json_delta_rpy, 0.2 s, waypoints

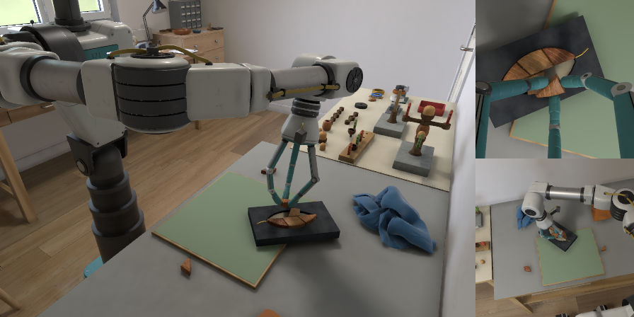R 538 98 68, -2 -27 -96, -98 18 -3, 18, tips 0 -16 199, 13 7 200, -13 7 200. Camera 754 -455 515, -46 73 -50, 85 53 0

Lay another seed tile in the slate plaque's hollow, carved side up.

{"arm": {"position": {"x": 33.3, "y": 15.7, "z": -2.8}, "rotation": {"roll": -1.2, "pitch": -5.9, "yaw": -17.0}, "grip": 0.02, "thumb": {"thumb_x": 0.0, "thumb_y": 2.0, "thumb_z": -0.5}, "index": {"index_x": -2.1, "index_y": -1.0, "index_z": -0.5}, "middle": {"middle_x": 2.4, "middle_y": -1.3, "middle_z": -0.6}}}
